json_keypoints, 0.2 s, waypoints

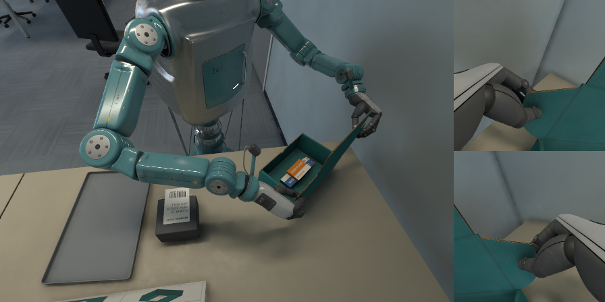R 598 -175 957, 23 82 -53, 96 -27 0, 0, tips 14 40 124, 20 51 126, 5 53 125. L 602 163 957, 22 -82 -53, -97 -26 0, 0, tips 16 -39 124, 27 -49 124, 4 -53 125. Base. Camera 645 -483 1464, -45 43 -78, 69 72 0
{"right": {"points": [570.3, -273.3, 1020.5, 588.5, -172.8, 956.8, 607.8, -178.2, 956.9], "thumb": [14.3, 39.6, 124.1], "index": [19.8, 50.9, 125.7], "middle": [5.2, 53.4, 125.3]}, "left": {"points": [576.0, 261.4, 1020.3, 592.5, 160.4, 956.8, 611.8, 165.6, 956.8], "thumb": [16.1, -38.8, 123.7], "index": [26.8, -49.4, 123.9], "middle": [4.4, -53.0, 125.1]}, "base": [0.0, 0.0, 0.000]}

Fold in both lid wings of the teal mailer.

{"right": {"points": [554.4, -265.9, 1020.1, 584.2, -168.6, 955.8, 602.7, -176.3, 955.8], "thumb": [19.4, 65.6, 112.1], "index": [19.5, 33.1, 117.6], "middle": [5.0, 45.2, 121.3]}, "left": {"points": [557.5, 255.1, 1020.3, 587.0, 157.2, 956.8, 605.5, 164.8, 956.8], "thumb": [18.2, -62.2, 113.2], "index": [20.1, -37.5, 117.6], "middle": [4.8, -44.1, 120.4]}, "base": [0.2, 0.0, 0.000]}
